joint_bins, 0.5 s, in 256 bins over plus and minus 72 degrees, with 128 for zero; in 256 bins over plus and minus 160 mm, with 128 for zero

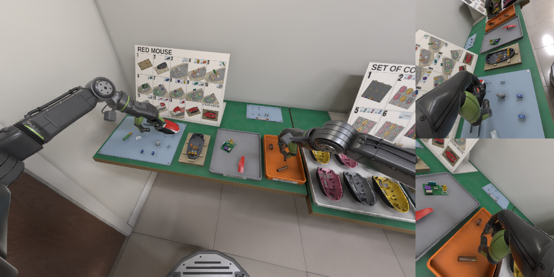R joints 58 69 -68 118 48 -60 54, 473 -276 37, 1 5 -100, 100 5 1, 2, tips 18 34 106, 19 57 108, 7 44 64, -10 42 57, -21 41 52. L joints 73 46 -72 75 104 -65 -50, 560 214 59, 1 0 -100, -33 94 0, 7, tips 17 -31 107, 18 -63 108, 6 -43 74, -10 -40 66, -21 -39 59. Torso joints 381. Base. Head 0 48. Camera 101 -1 523, 67 0 -74, 0 -100 0

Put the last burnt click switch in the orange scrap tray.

122 128 126 124 124 136 127 0 128 128 128 128 128 128 128 128 128 128 128 128 128 128 128 128 128 128 128 128 128 128 19 128 128 128 128 128 128 128 128 128 128 128 128 128 128 128 128 128 128 128 128 128
